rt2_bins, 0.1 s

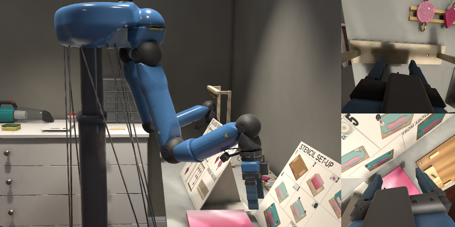R 342 -603 119, 9 -15 -98, -59 -80 6, 94. L 538 207 55, 20 -13 -97, -31 -95 7, 65. Base. Camera -161 -1542 554, 24 96 -16, 97 -24 1

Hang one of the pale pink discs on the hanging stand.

0 128 128 128 128 128 128 0 143 117 129 127 133 122 78 128 128 128
